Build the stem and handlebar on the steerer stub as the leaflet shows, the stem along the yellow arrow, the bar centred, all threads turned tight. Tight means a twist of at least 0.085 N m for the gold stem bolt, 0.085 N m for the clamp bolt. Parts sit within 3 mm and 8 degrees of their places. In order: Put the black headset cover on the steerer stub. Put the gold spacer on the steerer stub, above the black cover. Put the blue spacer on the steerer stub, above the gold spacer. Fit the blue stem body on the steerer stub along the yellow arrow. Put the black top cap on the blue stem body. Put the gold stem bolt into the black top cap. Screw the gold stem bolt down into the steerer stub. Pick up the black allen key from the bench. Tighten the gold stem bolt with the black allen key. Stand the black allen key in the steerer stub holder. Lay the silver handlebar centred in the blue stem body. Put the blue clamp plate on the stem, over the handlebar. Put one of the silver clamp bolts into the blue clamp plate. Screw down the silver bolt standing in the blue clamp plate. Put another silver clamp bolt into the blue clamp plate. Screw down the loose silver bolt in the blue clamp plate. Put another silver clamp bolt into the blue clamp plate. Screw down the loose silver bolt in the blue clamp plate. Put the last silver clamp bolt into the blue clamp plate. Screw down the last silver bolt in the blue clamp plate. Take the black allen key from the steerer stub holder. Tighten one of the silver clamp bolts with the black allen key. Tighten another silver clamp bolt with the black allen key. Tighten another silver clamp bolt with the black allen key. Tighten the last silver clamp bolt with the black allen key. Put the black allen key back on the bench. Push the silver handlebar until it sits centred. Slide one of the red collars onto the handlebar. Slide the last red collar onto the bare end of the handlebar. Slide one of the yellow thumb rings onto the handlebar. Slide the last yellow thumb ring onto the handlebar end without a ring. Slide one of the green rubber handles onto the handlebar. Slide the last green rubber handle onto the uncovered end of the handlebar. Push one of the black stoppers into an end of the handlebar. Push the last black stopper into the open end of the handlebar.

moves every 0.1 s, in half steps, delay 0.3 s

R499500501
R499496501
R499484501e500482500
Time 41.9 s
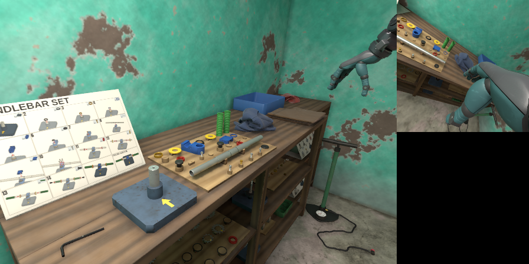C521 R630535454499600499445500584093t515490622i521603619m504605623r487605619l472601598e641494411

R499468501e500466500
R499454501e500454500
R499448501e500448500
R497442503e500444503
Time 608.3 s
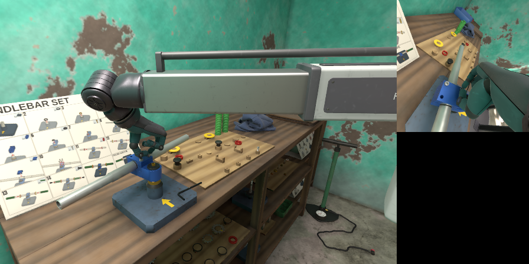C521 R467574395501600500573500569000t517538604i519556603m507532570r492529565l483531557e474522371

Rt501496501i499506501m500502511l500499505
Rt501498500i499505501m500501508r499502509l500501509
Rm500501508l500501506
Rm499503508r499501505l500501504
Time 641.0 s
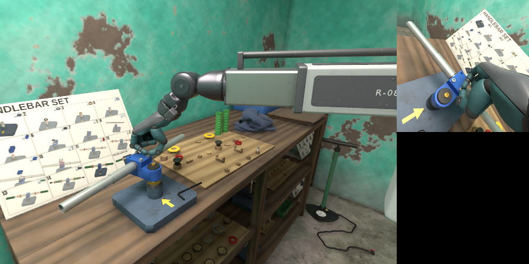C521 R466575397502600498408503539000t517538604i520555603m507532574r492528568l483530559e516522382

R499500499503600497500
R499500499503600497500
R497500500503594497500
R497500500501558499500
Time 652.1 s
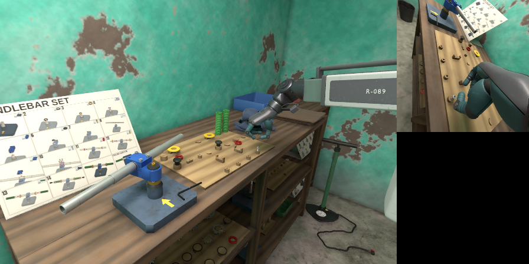C521 R562592468499600498400499494004t518531604i518564605m506536587r492531578l482532570e599538451

hold
hold
R500510503t500501500i500499500
R499520501t500502499i500498499m500500499r500500499l501500500
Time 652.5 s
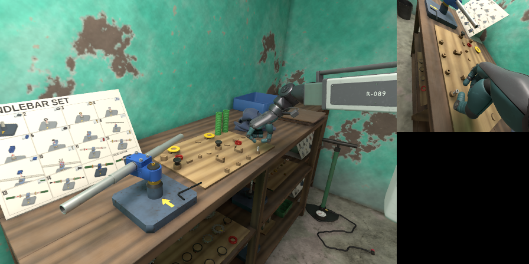C521 R562594468500600499400500495004t518531604i518564605m506536587r492531578l482532570e599538451

R499524501t500501500i500499500m500501500r499500500
R499522501
R499512501m500500501l500500501
R500504500
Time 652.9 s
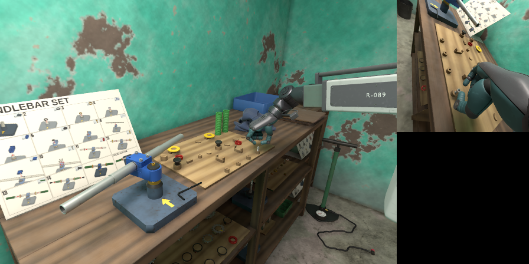C521 R562597468500600499400500495003t518532603i518563604m506536586r492531578l482532570e598540451

Rr500500499
Rt500503500i501497499
Rt500505500i501495499
hold
Ri500496499
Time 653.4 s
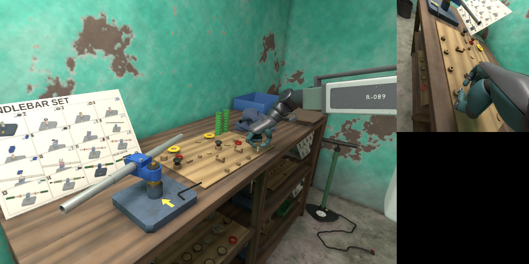C521 R562599468500600499400500495003t518532604i518563605m506536587r491531579l482532570e598543451

Ri500496499
Rt500501500i501496499
Rt500502500i501496499
Rt500503500i501497499
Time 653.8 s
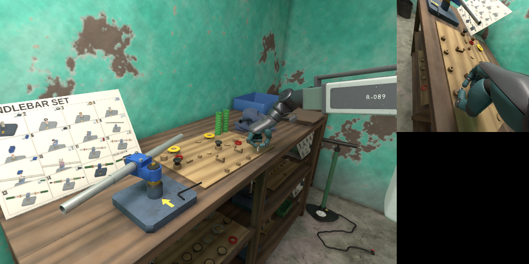C521 R562599468500600499400500495000t518537604i519558603m506536587r491531578l481532570e598543451

Rt500500499i500499500
Rt500502498i500497498m500500498r501500497l501500499
Rt501504497i501496497m500498496r501499496l502499496
Rt501505498i501496497m500498496
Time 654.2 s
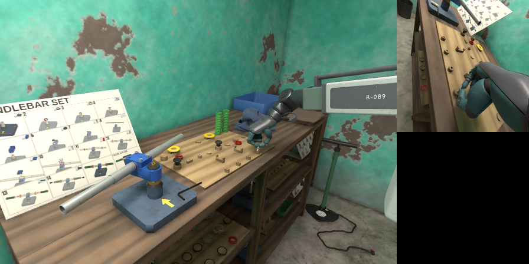C521 R562599468500600499400500495000t517538604i520555603m506536587r491531578l481532570e598543451

Ri501495497m500498496r500499496l502499496
Rm500498496r500499496l502499496
Rm500498496r500499496
Rm500499496r500499496l501499496
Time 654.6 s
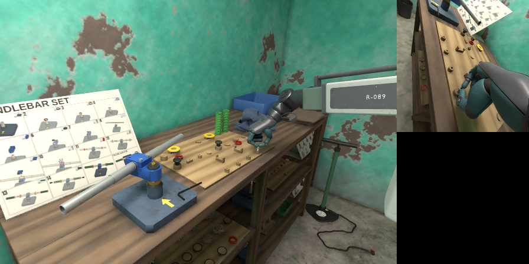C521 R562599468500600499400500495000t518538604i520555603m506534583r492530575l483531567e598543451

Rm500499496r500499496l501500497
Rm500499496r500499496l500500497
Rm500499496r500499496l500500498
R499502501m500499496r500499496l500500498
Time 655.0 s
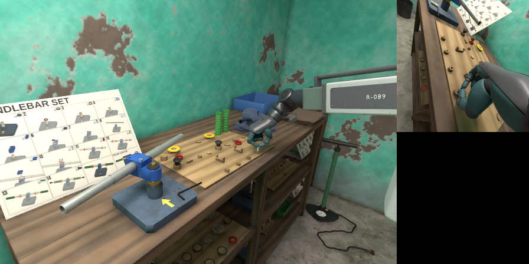C521 R562599468500600499400500495000t518538604i520555603m507532578r492529571l484530561e598543451

hold
Rm500500497r500500497l500501499
hold
hold
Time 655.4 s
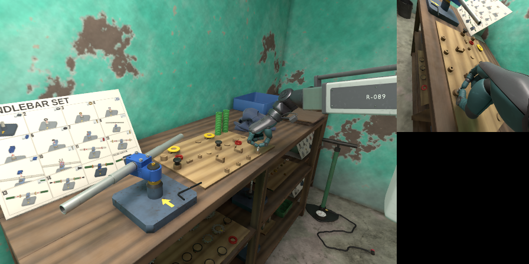C521 R562599468500600499400500495000t518538604i520555603m507531573r492528566l483530558e598543451

R499494501m500501498r499500497l501501499
R499484501
R500480503
R501480501
Rt500504498i500497498r500501499l500500501
Ri500497499
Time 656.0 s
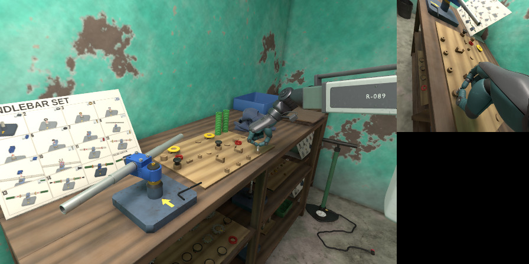C521 R562597468500600499400500495000t518540603i520552602m507532570r492528564l483531556e598540451

R500500503
hold
hold
Rt500502499i500498499
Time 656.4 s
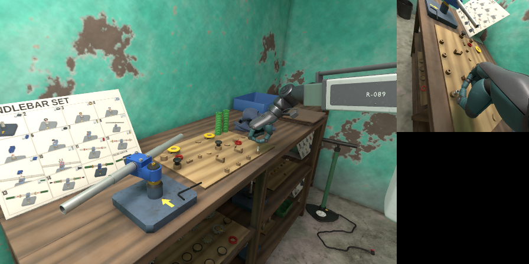C521 R562595468500600499400500495000t518541603i520552601m507532570r492529564l483531556e598539451

Ri500499499m500500503r500501500l501500503
Rt500501499m500501505r500501502l501500505
R500494500t500500499i500501500m500500505r500500503l501499504
R500482500t500496501i499505501m500500506r499501504l500500504
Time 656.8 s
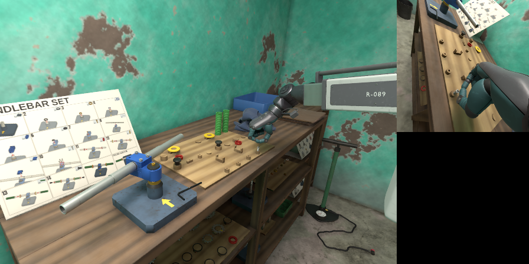C521 R562595468500600499400500495000t518541603i520552602m507532571r492529565l483531557e598539451

Rt499492501i498511503m500503510r499502506l500501508
R500506503t500491501i498512503m500503507r499502506l500501506
R500516503m500502506r500501505l500500503
Rm499501503l500501502
Ri500501500m499501503r500500502l500501502
